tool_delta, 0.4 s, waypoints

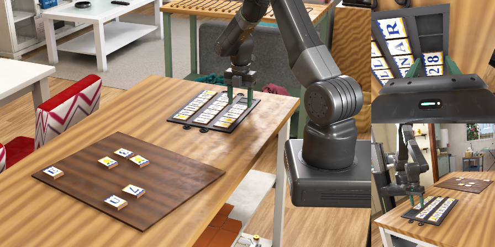R 179 803 1843, 0 100 0, 90 0 -44, 63. Camera 834, -1 43 90, 100 2 0

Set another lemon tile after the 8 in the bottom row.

R449487469500501506500
